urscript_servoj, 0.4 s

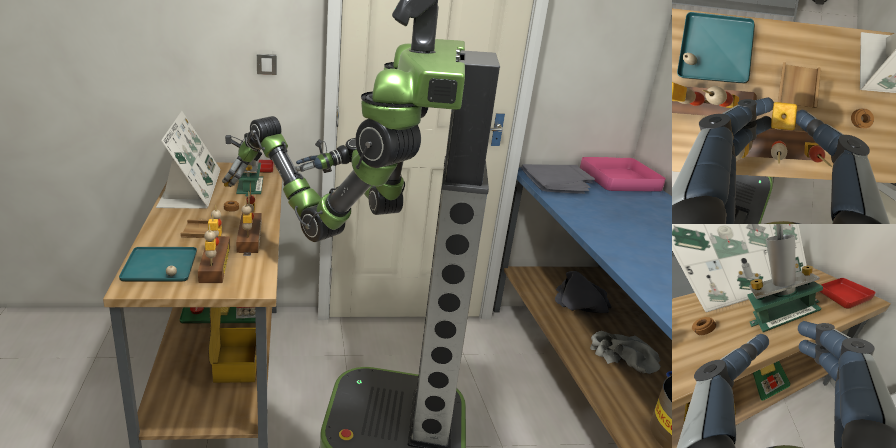R joints 61 7 101 77 -99 29, 503 -555 121, 93 -14 -34, -15 -99 0, 32, tips 0 -26 146, 12 24 147, -12 24 147. L joints -37 32 102 4 -83 131, 622 -121 214, 53 14 -84, 26 -97 0, 23, tips 0 20 145, 12 -19 147, -12 -20 147. Torso joints 554. Base. Camera -45 1581 904, 16 -89 -42, -98 -20 4
servoj([1.0719, 0.1296, 1.7571, 1.3392, -1.7273, 0.5132]) # right
rq_move(190) # right
set_thumb([0.000, -0.026, 0.146]) # right
set_index([0.012, 0.024, 0.147]) # right
set_middle([-0.012, 0.024, 0.147]) # right
servoj([-0.6447, 0.5504, 1.7722, 0.0679, -1.4498, 2.2796]) # left
rq_move(209) # left
set_thumb([0.000, 0.020, 0.145]) # left
set_index([0.012, -0.019, 0.147]) # left
set_middle([-0.012, -0.020, 0.147]) # left
set_torso([0.554])
set_base([0.000, 0.000, 0.0000])

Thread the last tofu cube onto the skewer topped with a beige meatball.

servoj([-0.7462, 0.4677, 1.8994, -0.0103, -1.4916, 2.3541]) # left
rq_move(239) # left
set_thumb([0.000, 0.018, 0.145]) # left
set_index([0.012, -0.017, 0.146]) # left
set_middle([-0.012, -0.018, 0.146]) # left
set_base([0.000, 0.000, -0.0003])
